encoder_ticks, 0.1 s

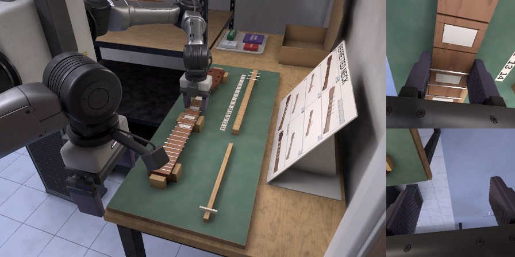R joints 117 68 -101 129 -74 94 -119, 380 -301 274, 0 0 -100, 0 -100 0, 94. L joints 70 60 -86 133 73 -87 -19, 365 244 69, 0 0 -100, 100 -3 0, 49. Torso joints 335. Base. Camera 606 -572 638, -23 75 -62, 96 29 -1
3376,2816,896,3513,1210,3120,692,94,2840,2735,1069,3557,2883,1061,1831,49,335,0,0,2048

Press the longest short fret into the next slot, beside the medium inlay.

3376,2817,896,3513,1210,3120,692,94,2840,2735,1069,3557,2882,1062,1831,64,335,0,0,2048
